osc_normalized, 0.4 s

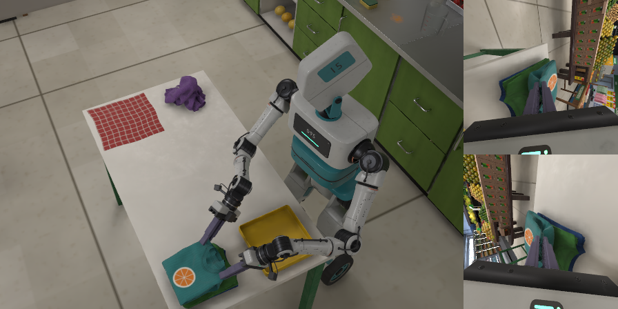R 678 26 911, 78 13 -61, -62 10 -78, 8. L 701 183 914, 69 -37 -62, 63 -10 77, 8. Base. Camera 1140 844 2557, -37 -52 -77, -81 59 -1

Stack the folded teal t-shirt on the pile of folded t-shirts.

[-0.027, 0.002, -0.026, 0.005, 0.013, 0.004, 0.86, -0.023, -0.001, -0.024, 0.002, 0.004, 0.002, 0.87, 0.000, 0.000, 0.000]
